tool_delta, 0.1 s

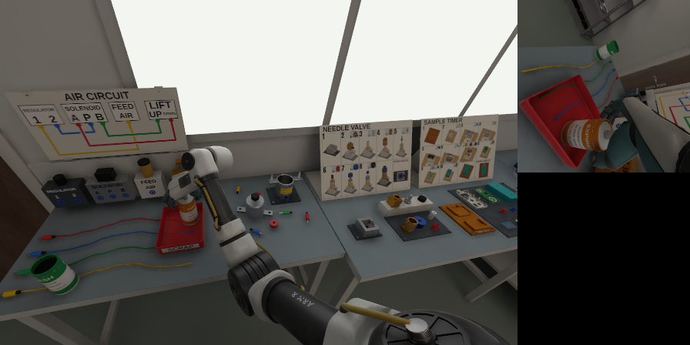R -226 521 499, -16 91 38, -92 0 -40, 63, tips 15 8 125, 24 85 126, 6 86 125, -10 42 59, -22 40 54. Base. Head -33 35. Camera 624, 2 62 79, 100 -3 0

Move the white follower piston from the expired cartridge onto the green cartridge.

R498500496500500500499t500500500i500500500m500500500r500499504l501499504 B500500500
